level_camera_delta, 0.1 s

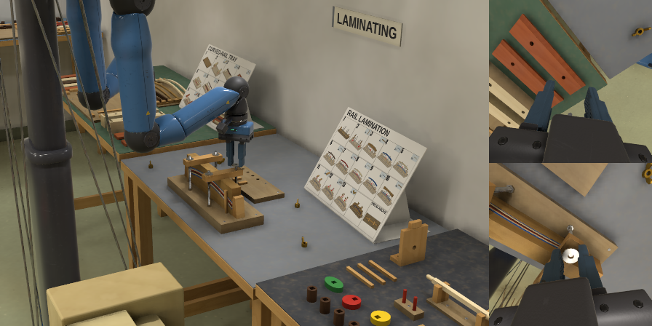R -19 777 2021, 0 100 0, 96 0 -29, 23. L -356 737 2522, 4 99 9, -40 10 -91, 44. Base. Camera 935, 0 36 93, 100 -1 0

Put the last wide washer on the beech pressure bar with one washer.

R500509500500500500497 L500500500 B500500500
